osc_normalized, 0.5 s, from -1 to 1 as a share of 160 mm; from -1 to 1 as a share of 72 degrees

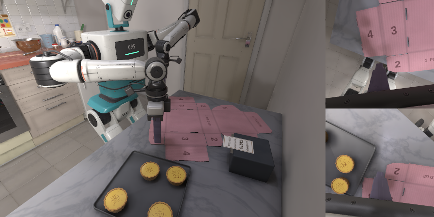R 522 -269 847, 2 -3 -100, -55 83 -4, 0. L 304 66 848, -2 3 -100, 55 -84 -3, 0. Base. Camera 811 -626 1242, -52 70 -50, 81 59 -1

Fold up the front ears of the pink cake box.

[-0.006, 0.008, -0.138, 0.000, 0.000, 0.000, 1.00, 0.008, -0.020, -0.139, 0.000, 0.000, 0.000, 1.00, 0.000, 0.000, 0.000]
